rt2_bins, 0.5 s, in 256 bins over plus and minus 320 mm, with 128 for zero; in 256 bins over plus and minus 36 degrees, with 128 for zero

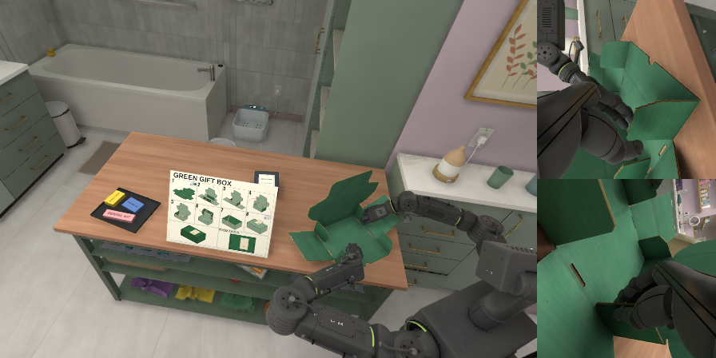R 577 -122 43, 50 5 -86, -10 99 0, 0, tips 14 35 104, 20 45 105, 5 45 105, -9 36 47, -18 35 42. L 438 88 75, 63 7 -77, -10 99 0, 21, tips 12 -21 104, 20 -53 105, 5 -57 105, -8 -34 55, -18 -33 50. Base. Camera 9 671 1074, 64 -32 -70, -38 -92 8

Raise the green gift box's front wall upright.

0 128 128 128 128 128 128 255 128 128 128 128 128 128 128 128 128 128 128 128 128 128 128 128 129 126 128 127 125 239 128 126 128 128 130 128 128 131 128 128 128 128 128 128 128 128 128 128
